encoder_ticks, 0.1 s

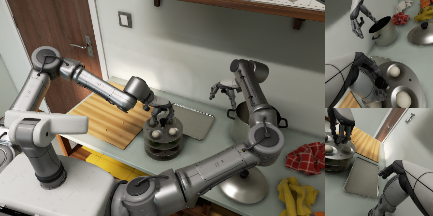R joints 82 76 -64 77 121 -72 -39, 703 -408 1047, 0 0 -100, 52 85 0, 104, tips 9 -10 133, 25 113 135, 7 113 135, -11 44 71. L joints 111 33 -96 112 71 -45 68, 563 -158 996, -1 0 -100, -67 74 1, 37, tips 14 -24 134, 25 -77 136, 7 -77 136, -11 -43 71. Torso joints 628. Base. Camera -237 -385 1768, 74 21 -64, 27 -96 -1
2978,2909,1319,2926,3420,1225,1602,104,9,-10,133,25,113,135,7,113,135,-11,44,71,3317,2421,960,3319,2856,1538,2825,37,14,-24,134,25,-77,136,7,-77,136,-11,-43,71,628,0,0,2048

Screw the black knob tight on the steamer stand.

2978,2910,1320,2927,3421,1225,1601,104,9,-10,133,25,113,135,7,112,135,-11,44,71,3343,2370,960,3330,2806,1347,3158,37,14,-24,134,25,-77,136,7,-77,136,-11,-43,71,628,0,0,2048
